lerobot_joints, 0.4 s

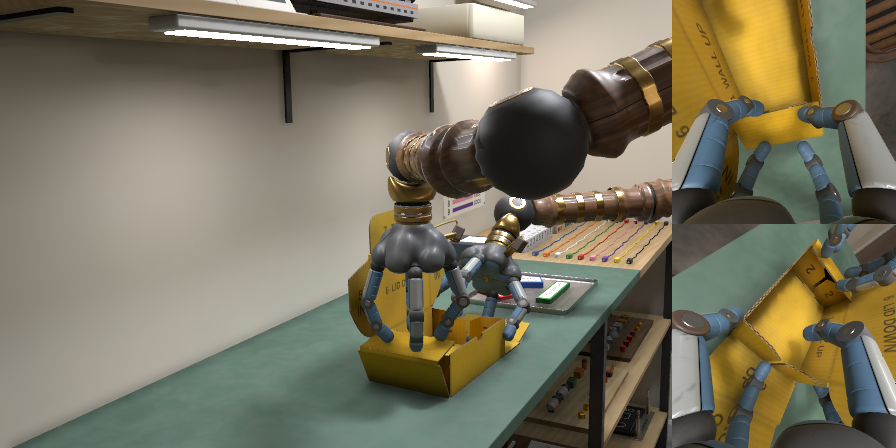R joints 50 45 -88 84 88 -59 24, 697 -38 50, 8 76 -64, 100 -8 2, 148, tips 0 -85 179, 50 0 179, 1 82 178, -38 -5 180. L joints 43 68 -95 94 68 -86 81, 697 182 101, 1 -1 -100, -88 -47 0, 64, tips 0 40 179, 51 -1 182, 0 -43 180, -44 0 180. Torso joints 478. Base. Camera 203 1202 472, 52 -84 -17, -85 -53 -3
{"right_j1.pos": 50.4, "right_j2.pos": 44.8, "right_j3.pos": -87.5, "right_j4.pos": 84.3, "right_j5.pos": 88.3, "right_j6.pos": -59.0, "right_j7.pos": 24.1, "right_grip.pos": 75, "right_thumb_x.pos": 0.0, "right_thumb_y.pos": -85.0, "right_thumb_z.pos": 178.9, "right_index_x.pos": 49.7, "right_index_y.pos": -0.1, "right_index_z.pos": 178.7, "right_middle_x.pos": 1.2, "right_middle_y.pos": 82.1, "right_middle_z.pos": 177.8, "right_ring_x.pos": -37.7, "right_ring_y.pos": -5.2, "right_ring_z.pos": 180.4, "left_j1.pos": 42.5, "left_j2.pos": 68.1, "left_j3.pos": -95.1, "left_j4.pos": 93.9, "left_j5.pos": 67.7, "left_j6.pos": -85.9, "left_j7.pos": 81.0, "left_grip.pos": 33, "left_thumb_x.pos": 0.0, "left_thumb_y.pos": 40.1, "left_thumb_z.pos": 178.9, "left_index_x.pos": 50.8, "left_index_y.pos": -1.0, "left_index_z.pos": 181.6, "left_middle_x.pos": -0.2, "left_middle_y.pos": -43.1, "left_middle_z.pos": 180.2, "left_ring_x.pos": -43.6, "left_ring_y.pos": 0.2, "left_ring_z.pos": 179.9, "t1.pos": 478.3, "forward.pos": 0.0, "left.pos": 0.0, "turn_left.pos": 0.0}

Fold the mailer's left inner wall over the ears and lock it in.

{"right_j1.pos": 50.4, "right_j2.pos": 44.3, "right_j3.pos": -87.3, "right_j4.pos": 83.7, "right_j5.pos": 89.0, "right_j6.pos": -58.9, "right_j7.pos": 22.8, "right_grip.pos": 68, "right_thumb_x.pos": 0.0, "right_thumb_y.pos": -79.7, "right_thumb_z.pos": 180.0, "right_index_x.pos": 50.0, "right_index_y.pos": -0.3, "right_index_z.pos": 178.7, "right_middle_x.pos": 2.4, "right_middle_y.pos": 75.2, "right_middle_z.pos": 178.1, "right_ring_x.pos": -49.4, "right_ring_y.pos": -4.5, "right_ring_z.pos": 182.8, "left_j1.pos": 42.2, "left_j2.pos": 71.6, "left_j3.pos": -98.3, "left_j4.pos": 95.1, "left_j5.pos": 70.4, "left_j6.pos": -83.9, "left_j7.pos": 51.8, "left_grip.pos": 31, "left_thumb_x.pos": 0.0, "left_thumb_y.pos": 40.0, "left_thumb_z.pos": 178.4, "left_index_x.pos": 39.5, "left_index_y.pos": 0.0, "left_index_z.pos": 178.9, "left_middle_x.pos": -0.2, "left_middle_y.pos": -40.1, "left_middle_z.pos": 179.2, "left_ring_x.pos": -40.2, "left_ring_y.pos": 0.2, "left_ring_z.pos": 178.7, "t1.pos": 477.4, "forward.pos": 0.0, "left.pos": -0.1, "turn_left.pos": 0.0}
